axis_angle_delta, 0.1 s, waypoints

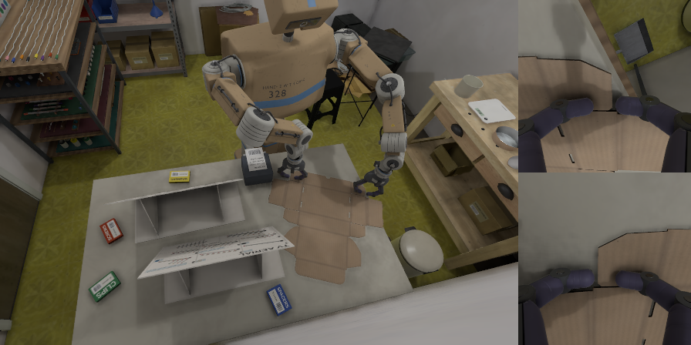R 336 -79 -2, 6 7 -100, 62 78 9, 19, tips 0 -18 129, 0 18 129. L 537 169 -1, 7 -16 -98, 63 77 -8, 20, tips 0 19 129, 0 -18 129. Base. Camera 757 -509 973, -44 27 -85, 44 90 6

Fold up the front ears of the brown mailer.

right position: 0.1 0.2 -0.2; rotation: 0.18 0.98 -0.01 0.3; gripper: 2.2; thumb: 0.0 -0.1 0.3; index: 0.0 0.1 0.3
left position: -0.3 -0.1 -0.4; rotation: -0.05 1.00 -0.06 0.5; gripper: 2.1; thumb: 0.0 0.0 0.0; index: 0.0 0.0 0.3
base: 0.0 0.0 0.0
